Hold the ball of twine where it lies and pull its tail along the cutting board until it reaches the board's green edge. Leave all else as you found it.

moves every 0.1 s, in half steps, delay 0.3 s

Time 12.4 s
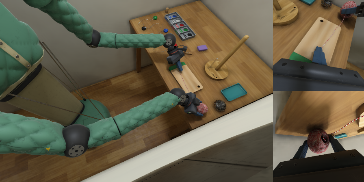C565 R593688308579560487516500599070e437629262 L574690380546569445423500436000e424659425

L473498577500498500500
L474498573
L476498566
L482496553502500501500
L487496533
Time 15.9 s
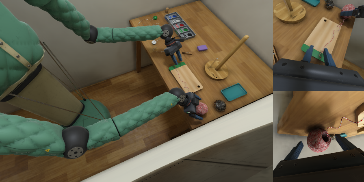C565 R591687309579560487516500599110e436631260 L570681390547569446425500434040e419657433

R444432508e481512472 L478456523500500500503
R450434508e487506477 L480458523
R457438509 L481462520
R468450505 L484472515
R478464502 L488480510
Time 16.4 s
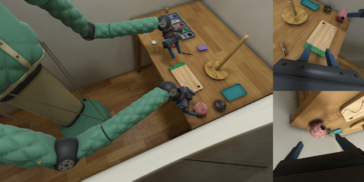C565 R577672311579560487516500599110e427637250 L565670395548569446425500434048e416655438

R489480499 L492488502
L496492499500502500503
hold
hold
hold
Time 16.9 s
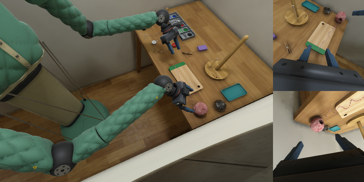C565 R571663312579560487516500599110e424639246 L563665398547569446425500434048e414653441

hold
hold
hold
hold
hold
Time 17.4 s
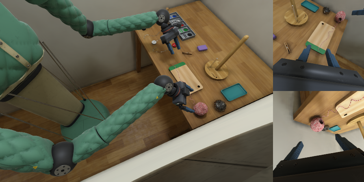C565 R572663312579560487516500599110e424639246 L563665398547569445424500435051e414653441

hold
hold
hold
hold
hold
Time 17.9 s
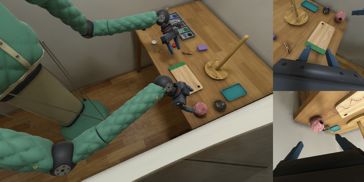C565 R572663312579560487516500599110e424639246 L563665398547569445424500435051e414653441

done
